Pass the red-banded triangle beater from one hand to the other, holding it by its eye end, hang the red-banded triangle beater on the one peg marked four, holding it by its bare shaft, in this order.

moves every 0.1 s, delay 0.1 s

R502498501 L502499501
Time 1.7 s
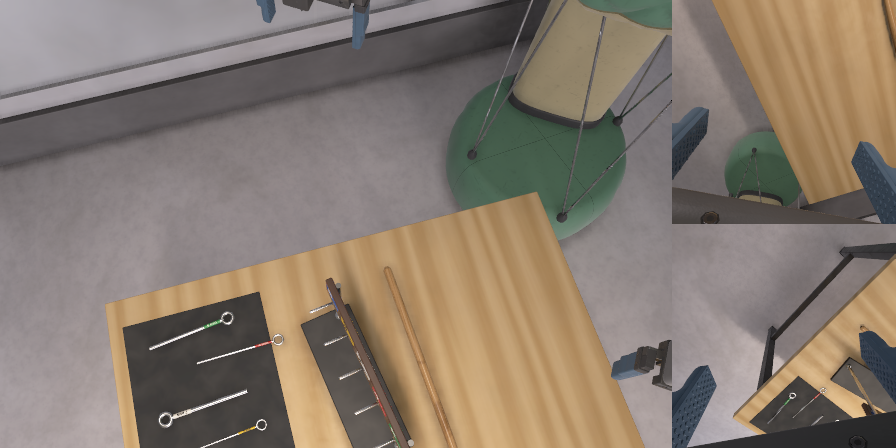C570 R493659374500600500593500464110e480585499 L596684264500600500407500536110e718649291

R502498501 L501498501
L499498501500500501500
L495498501499500503500
L492499502499499504500e492500499
L488498503499499505500e493496500
L484497503499499507500e492494500
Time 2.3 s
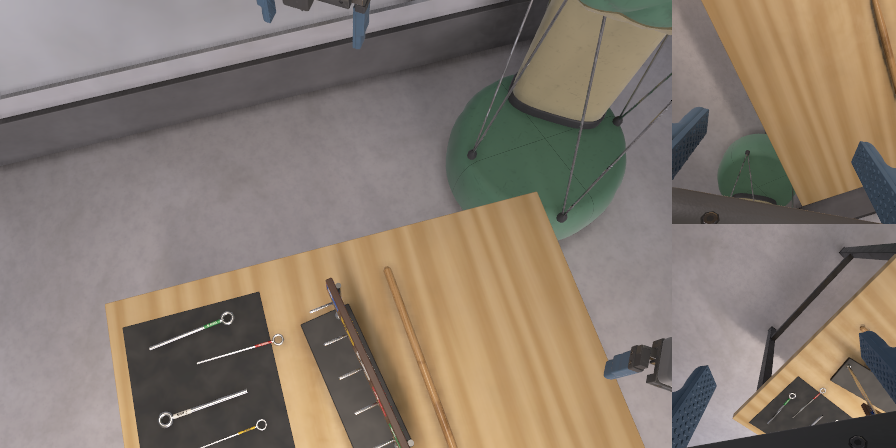C570 R493659374500600500593500464110e480585499 L593684264496600499406497535110e718649291

L480496503499499508500e489497499
R501497501 L477495504499498510500e489494499
L473495505499498511500e490492500
L471495506500498513500e490494500
L467491506500498514500e489492500
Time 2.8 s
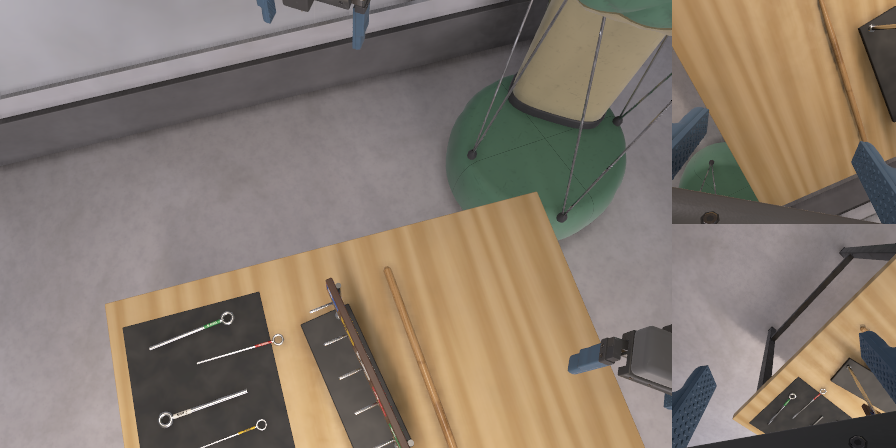C570 R493659374500600500593500464110e480586499 L580682266480598497407482532110e715644291

L465490507500497515500e487491500
L463488508500497516500e486492500
L462485509500497517500e489490501
L460483509500497519500e487488501
L461480510501497519500e486489501
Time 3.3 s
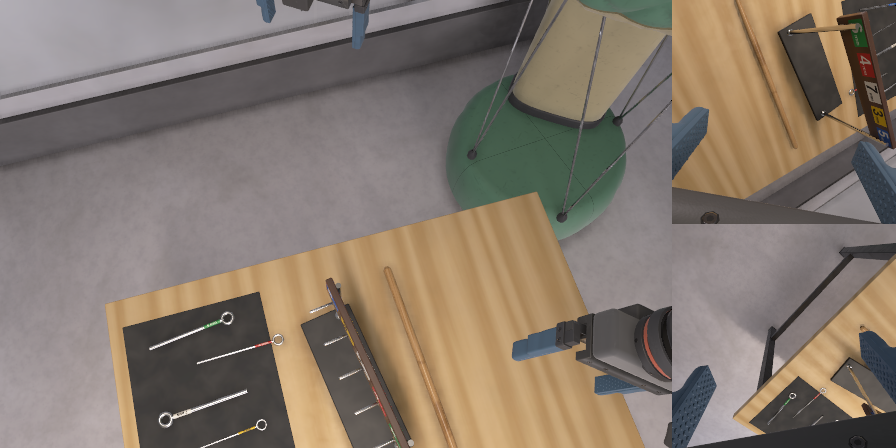C570 R493659374500600500593500464110e480585499 L560677269454589496414457528110e711637291

L461478511502497520500e487487502
L461474511502497521500e486487502
L464473510503496521500e487488502
L464469511503497522500e486485503
L467468511504497522500e486487503
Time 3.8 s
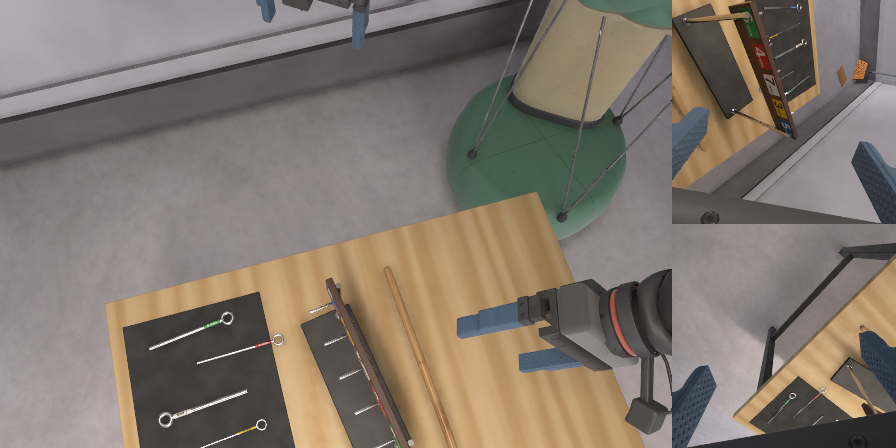C570 R493659374500600500593500464110e480585499 L540665274426567496433428520110e707628293

L470465511504497523500e486488503
L474464510504498522500e486488503
L476462510505498522500e484489503
L479461510505498522500e485490503
L483461510505498523500e486491503
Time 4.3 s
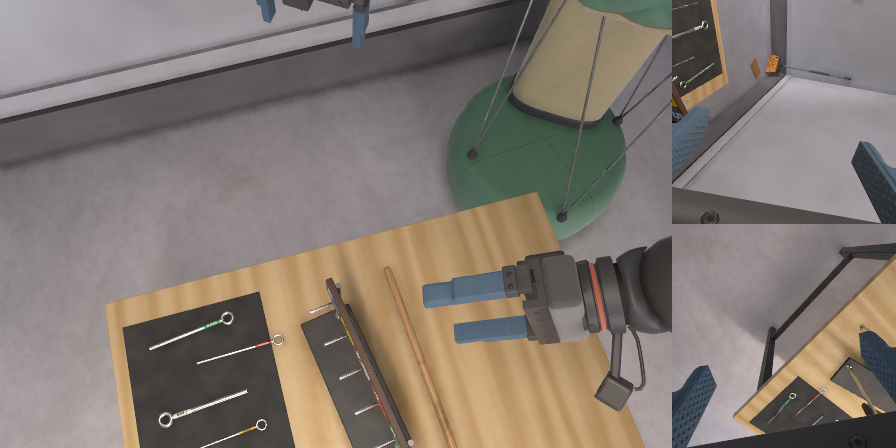C570 R493659374500600500593500464110e480585499 L524647279406535496465407511110e702617296

L487460509505499522500e487492503
L491461509505500521500e487496502
L495462509505499521500e488499501
L498464508505500520500e489500501
L501464507505500519500e488497502
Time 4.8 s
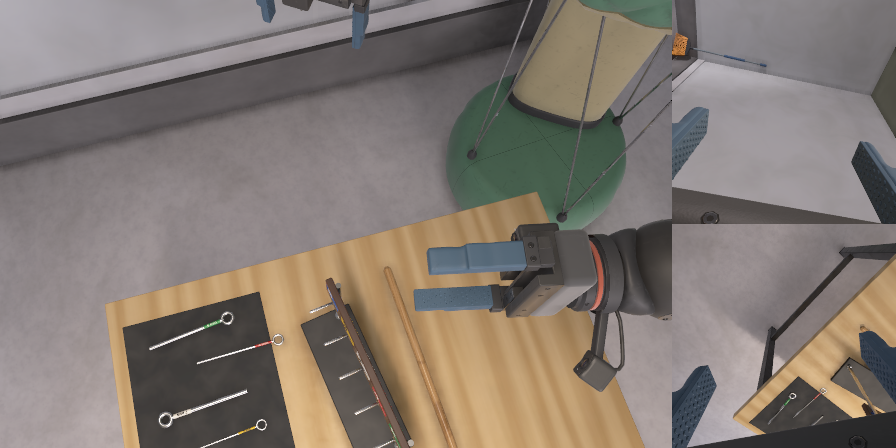C570 R493659374500600500593500464110e480585499 L518626283400494496506400501110e697605300

L503466506504501518500e488497502
L506467506503501518500e488494503
L508470505503501517500e488493504
L509472504503501515500e488493504
L510474504503501514500e488494504
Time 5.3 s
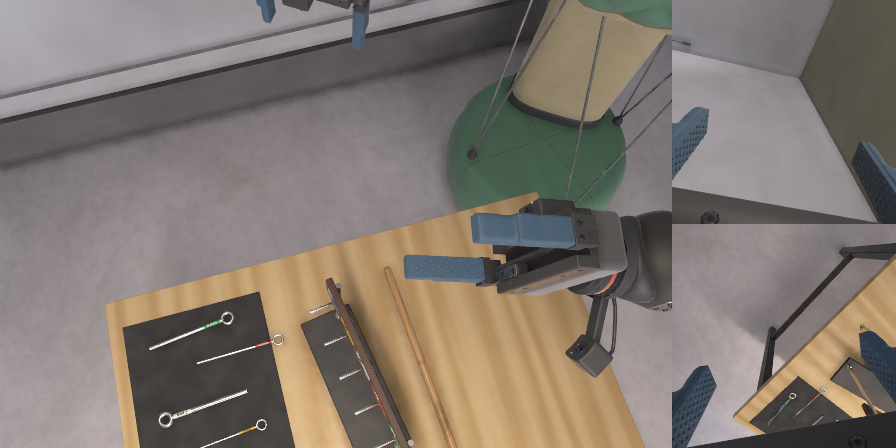C570 R493659374500600500593500464110e480585499 L520610285406465497535406494110e695599303

L511476503503501514500e488495504
L511479503502501512500e488495504
L510482503501502510500e489496503
L510484503501501509500e490498502
L510486502501501508500e490499501
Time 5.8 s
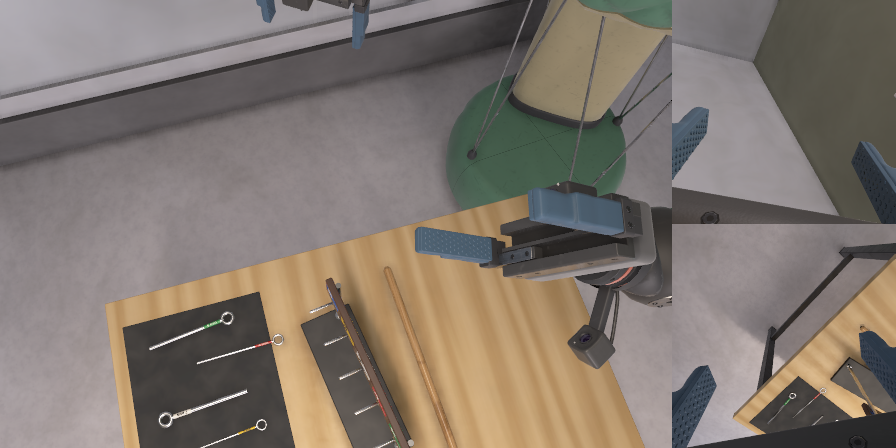C570 R493659374500600500593500464110e480585499 L524601286414449497551415489110e693595306

L509488502501501507500e491500501
L507491501500501505500e491501500
L505495501500500503500e491504499
L503496501e492504499
Le492505498
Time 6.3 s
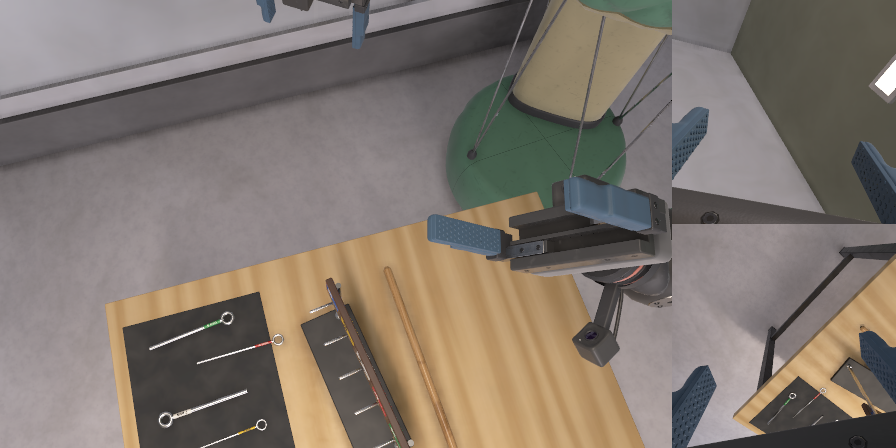C570 R493659374500600500593500464110e480585499 L527597287419441497559420488110e692592307

hold
hold
hold
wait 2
L503497501
L504497502
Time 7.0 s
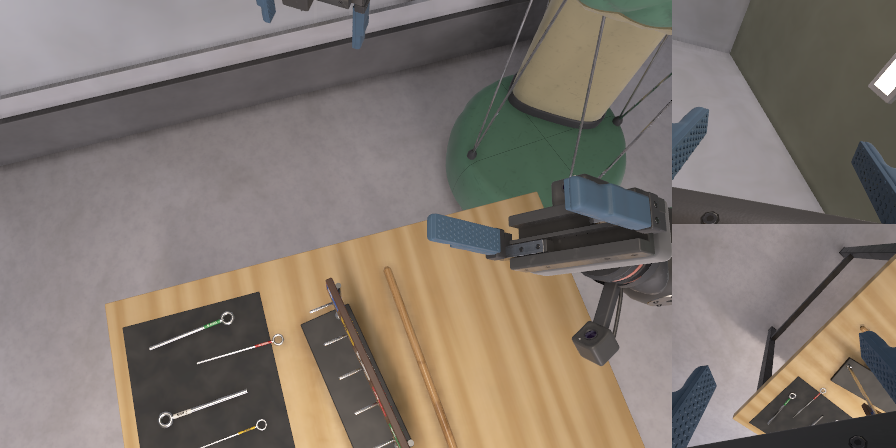C570 R493659374500600500593500464110e480585499 L527597287419441497559420488110e692592307

hold
hold
hold
R499499493500494500460
R497499484500487500460
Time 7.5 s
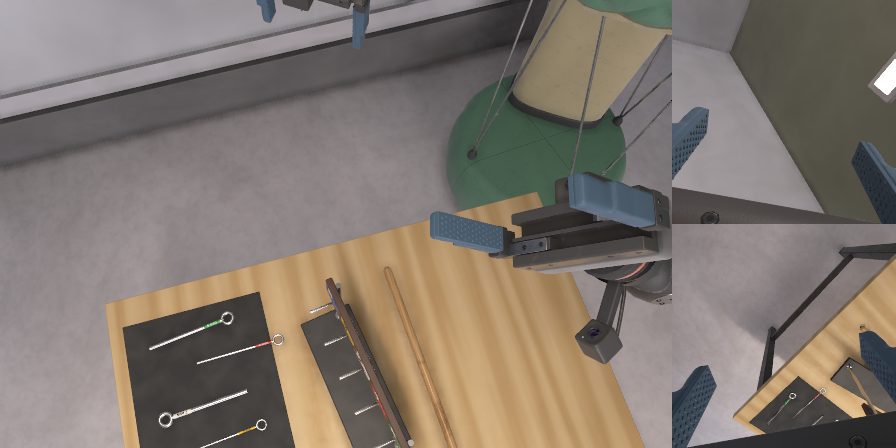C570 R493659373500600500594500467110e480585498 L528597287419441497559420488110e693592307

R493500472500479501460 L502498500
R491501464500474501460
R489502459500470500460
R488502457499469500460
R488502456499468500460
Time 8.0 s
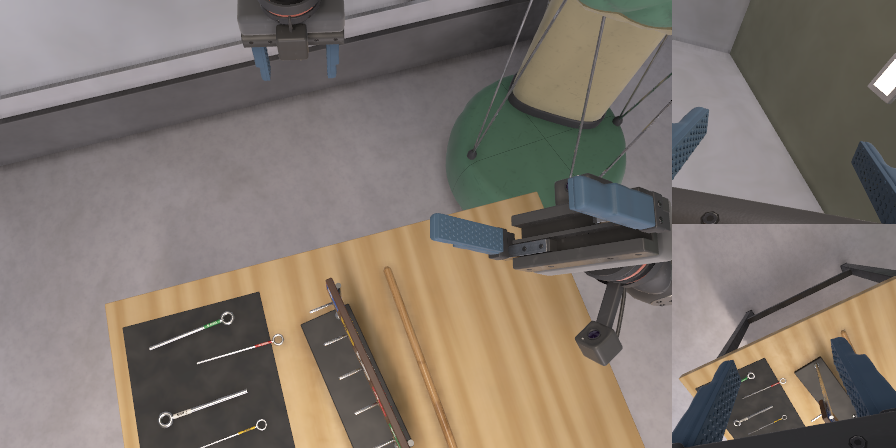C570 R488660356500600501600500508070e477584483 L528597286419441497559420488110e693592307

R488503455499467500500
R488504455499467500466
R488504456499468500500
R488504457499467500500
R489505457499467501500
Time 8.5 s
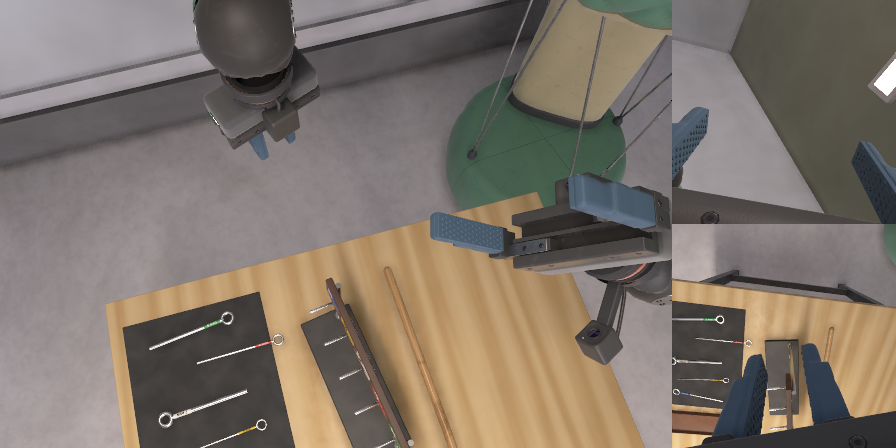C570 R481663332501600501578499562028e476586461 L528597287419441497559420488110e693592307

R489505458499468501500
R489505458499467500500
R489506461499467500500
R489507462499467500500
R490507464499467501500
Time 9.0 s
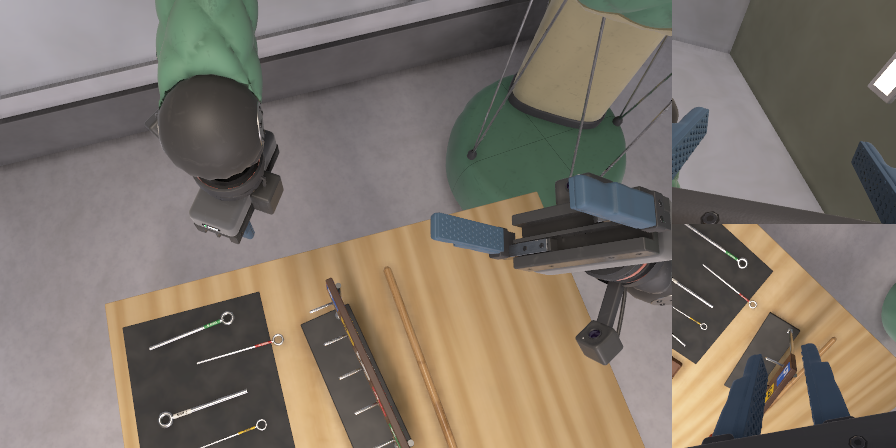C570 R474667311501600501530499595028e476591439 L528597287419441497559420488110e693592307

R491507465499468501500
R492506469499471500500
R493506473499475500500
R495505480499483501500
R497503486499490501500
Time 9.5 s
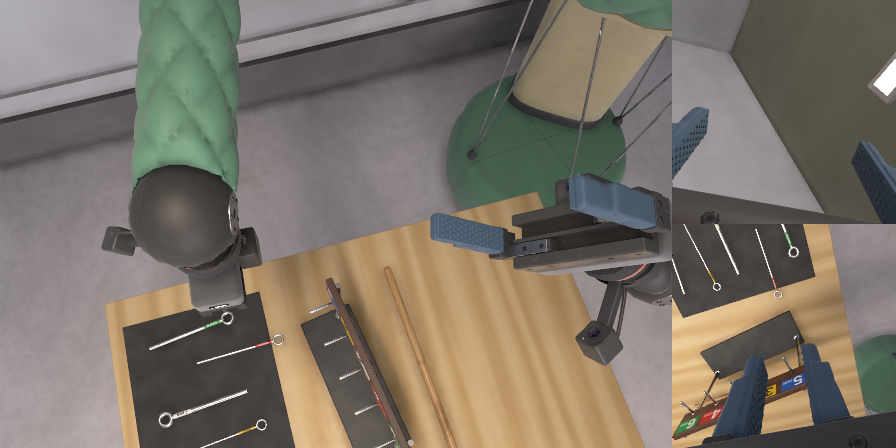C570 R469672293501600500478500598028e478598422 L528597287419441497559420488110e693591307

R499500493 L502498502
R500498498
hold
hold
hold
hold
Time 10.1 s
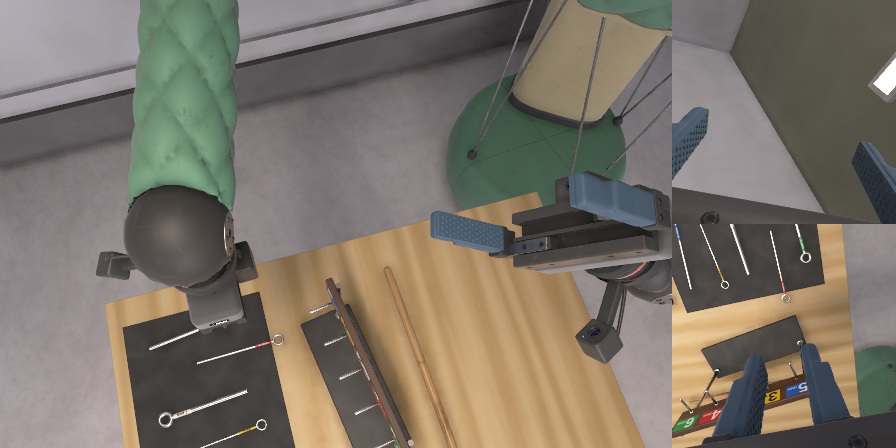C570 R468673290500600500473500596028e479600418 L528597287419441497559420488110e693591307

R502497501
R503496502
hold
hold
hold
hold
